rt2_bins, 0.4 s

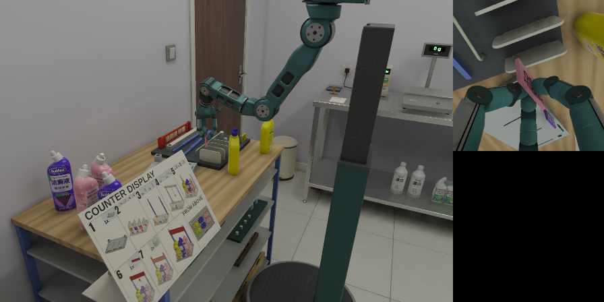R 528 -18 140, -9 15 -98, -65 74 17, 1, tips 0 -7 150, 11 6 152, -5 3 152. Base. Camera -140 1268 718, 37 -84 -41, -91 -41 2

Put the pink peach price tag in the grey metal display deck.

0 137 195 108 129 120 133 226 128 128 128 128 128 128 128 128 128 128 128 128
